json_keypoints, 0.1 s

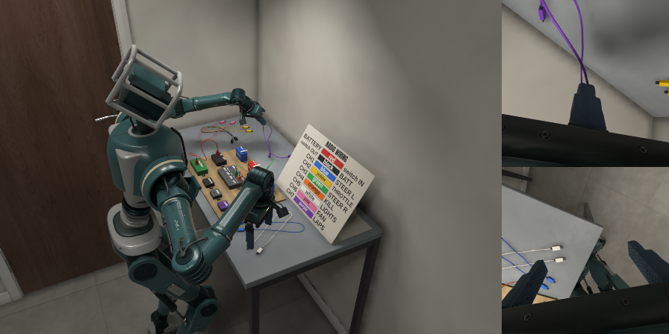R 259 -417 205, -1 1 -100, -81 -58 0, 110. L 636 299 154, 63 4 -78, -36 90 -24, 0. Base. Camera -169 -1259 1109, 35 74 -57, 90 -43 -1
{"right": {"points": [260.2, -418.0, 324.9, 312.2, -379.3, 204.9, 206.7, -455.2, 205.0]}, "left": {"points": [560.8, 293.7, 247.4, 632.4, 307.8, 151.6, 639.5, 289.7, 156.4]}, "base": [0.0, 0.0, 0.000]}

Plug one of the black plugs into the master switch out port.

{"right": {"points": [260.4, -417.9, 324.7, 312.5, -379.2, 204.6, 207.0, -455.1, 204.8]}, "left": {"points": [557.1, 326.6, 207.4, 620.8, 346.3, 106.9, 628.3, 325.9, 110.1]}, "base": [0.0, 0.3, 0.000]}
